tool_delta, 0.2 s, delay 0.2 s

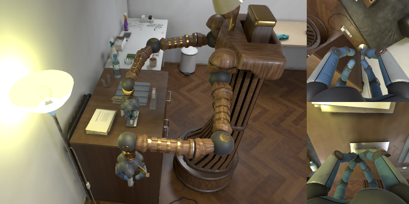R -156 1131 1114, 0 100 1, 79 -1 61, 19, tips 0 -19 179, 20 0 179, 0 19 179, -19 0 178. L -109 1044 602, 0 100 0, 3 0 -100, 33, tips 0 26 179, 26 0 179, 0 -26 178, -27 0 179. Base. Camera 2062, 0 67 74, 100 0 0

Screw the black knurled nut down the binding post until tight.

R500500501500500561485t500507496i490500495m500490495r509500496 L500500500500500500501t500500500i500500500m500500500r500500500 B500500500
